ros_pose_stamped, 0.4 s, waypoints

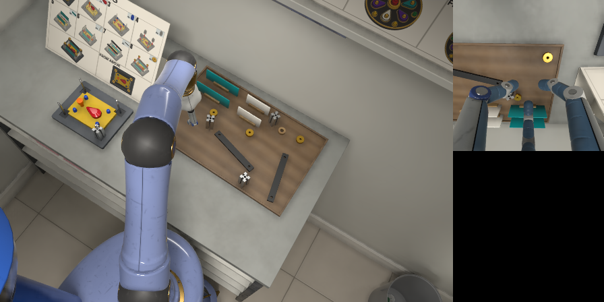R 531 219 966, 4 -1 -100, 51 86 1, 39, tips 0 -28 146, 24 13 147, -24 14 147. Base. Camera 38 -134 2079, 38 16 -91, 53 -84 7
pose: {position: {x: 0.5312, y: 0.2192, z: 0.9658}, orientation: {x: 0.266, y: 0.964, z: 0.001, w: 0.023}}
gripper: {position: 0.0392}
thumb: {thumb_x: 0.0000, thumb_y: -0.0276, thumb_z: 0.1464}
index: {index_x: 0.0242, index_y: 0.0135, index_z: 0.1469}
middle: {middle_x: -0.0238, middle_y: 0.0136, middle_z: 0.1468}
base: {forward: 0.0000, left: 0.0000, turn_left: 0.000}

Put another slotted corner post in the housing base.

pose: {position: {x: 0.6265, y: 0.1045, z: 0.9600}, orientation: {x: 0.275, y: 0.961, z: 0.008, w: 0.032}}
gripper: {position: 0.0393}
thumb: {thumb_x: 0.0000, thumb_y: -0.0275, thumb_z: 0.1464}
index: {index_x: 0.0241, index_y: 0.0133, index_z: 0.1470}
middle: {middle_x: -0.0238, middle_y: 0.0135, middle_z: 0.1468}
